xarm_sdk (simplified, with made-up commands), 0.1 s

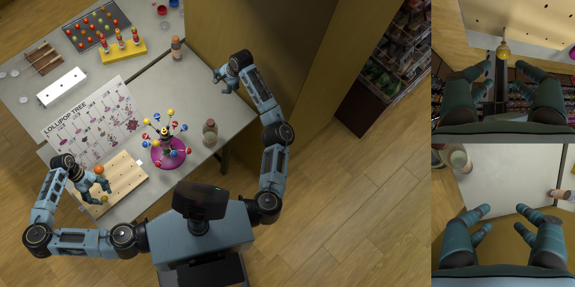R 641 -236 271, 17 22 -96, 90 36 24, 40, tips 18 -28 131, 19 28 131, -19 27 131, -19 -28 131. L 328 330 141, -44 -42 -80, 69 -72 0, 38, tips 19 27 131, 19 -27 131, -19 -26 131, -19 26 131. Base. Camera -233 55 1897, 36 -11 -93, -24 -97 3
right.set_servo_cartesian([640.9, -236.0, 271.5, 165.8, -7.8, 113.6])
right.set_gripper_position(305)
right.move_thumb(18.5, -28.0, 131.3)
right.move_index(18.6, 28.3, 130.7)
right.move_middle(-18.6, 27.2, 130.7)
right.move_ring(-18.6, -27.5, 131.0)
left.set_servo_cartesian([328.0, 330.0, 141.3, 179.9, 37.1, 43.5])
left.set_gripper_position(285)
left.move_thumb(18.9, 26.8, 130.7)
left.move_index(18.6, -26.9, 131.2)
left.move_middle(-18.6, -26.0, 130.7)
left.move_ring(-18.6, 26.4, 131.0)
base.move(0.0, 0.0, 0.0)

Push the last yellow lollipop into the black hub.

right.set_servo_cartesian([640.9, -235.8, 271.5, 165.8, -7.9, 113.6])
right.set_gripper_position(307)
right.move_thumb(18.1, -28.9, 130.7)
right.move_index(18.6, 28.1, 130.7)
right.move_middle(-18.6, 26.7, 131.0)
right.move_ring(-18.6, -27.3, 131.1)
left.set_servo_cartesian([326.7, 328.5, 133.6, 179.9, 37.1, 43.5])
left.set_gripper_position(287)
left.move_index(18.6, -26.6, 131.2)
left.move_middle(-18.6, -26.0, 130.6)
left.move_ring(-18.6, 26.7, 130.6)
base.move(0.0, 0.1, 0.0)
